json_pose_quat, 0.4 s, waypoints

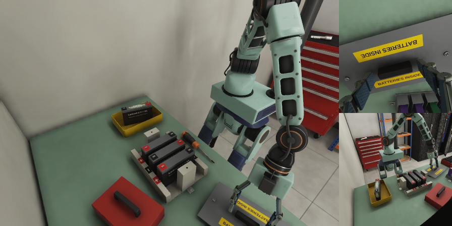R 403 400 42, 36 11 -93, -31 95 -1, 92. Base. Camera 747 485 636, -44 -66 -61, -83 55 0
{"arm": {"position": [0.403, 0.400, 0.042], "rotation": [0.191, -0.154, 0.969, 0.024], "gripper": 0.092}, "base": [0.000, 0.000, 0.000]}

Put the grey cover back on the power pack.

{"arm": {"position": [0.403, 0.400, 0.040], "rotation": [0.186, -0.158, 0.969, 0.026]}}
